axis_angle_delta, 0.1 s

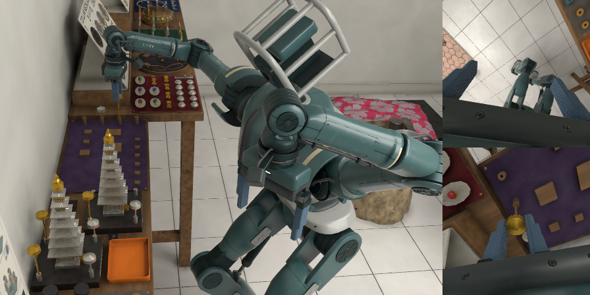R 331 -569 113, 1 0 -100, 52 86 0, 26. L 323 382 337, 2 3 -100, 37 -93 -2, 110. Base. Camera 728 939 923, -40 -74 -55, -90 44 6

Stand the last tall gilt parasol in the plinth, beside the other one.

right position: 0.2 0.4 2.3; rotation: 0.00 0.68 0.73 0.3; gripper: 0.0
left position: 0.0 0.0 0.0
base: 0.0 0.0 0.0
